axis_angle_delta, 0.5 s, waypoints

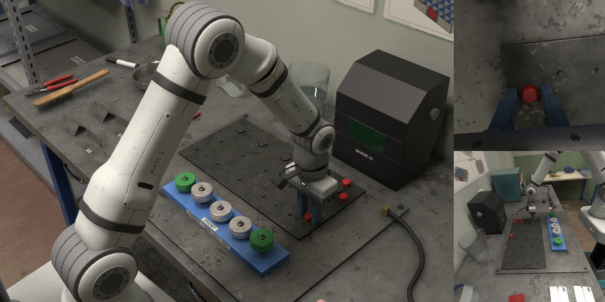R 541 -79 934, 0 0 -100, 11 99 0, 30. Base. Camera -208 -612 1823, 55 57 -61, 69 -72 -5

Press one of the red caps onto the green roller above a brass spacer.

position: 0.0 -0.1 -0.1; gripper: 0.0
